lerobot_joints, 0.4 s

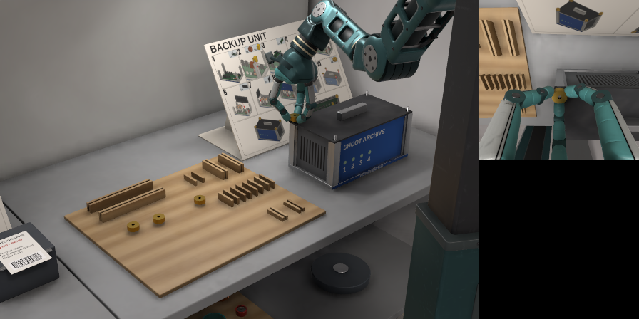R joints -9 30 68 39 -91 103, 539 143 141, -1 0 -100, -1 -100 0, 19, tips 0 -18 150, 17 10 151, -15 8 151. Torso joints 812. Base. Camera -926 556 816, 87 -17 -46, -19 -98 -1
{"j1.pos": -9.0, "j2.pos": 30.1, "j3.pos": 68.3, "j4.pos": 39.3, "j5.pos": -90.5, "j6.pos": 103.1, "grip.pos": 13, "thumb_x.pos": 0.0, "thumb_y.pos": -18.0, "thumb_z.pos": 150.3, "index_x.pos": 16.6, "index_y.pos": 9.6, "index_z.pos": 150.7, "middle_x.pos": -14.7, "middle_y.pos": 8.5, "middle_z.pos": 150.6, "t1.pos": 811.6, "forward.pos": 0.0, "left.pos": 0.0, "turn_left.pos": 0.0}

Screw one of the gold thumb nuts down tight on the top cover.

{"j1.pos": -14.1, "j2.pos": 20.5, "j3.pos": 84.6, "j4.pos": 15.5, "j5.pos": -68.0, "j6.pos": 156.0, "grip.pos": 4, "thumb_x.pos": 0.0, "thumb_y.pos": -17.1, "thumb_z.pos": 149.8, "index_x.pos": 14.5, "index_y.pos": 8.0, "index_z.pos": 149.7, "middle_x.pos": -12.7, "middle_y.pos": 7.0, "middle_z.pos": 149.7, "t1.pos": 811.7, "forward.pos": 0.1, "left.pos": 0.0, "turn_left.pos": 0.0}
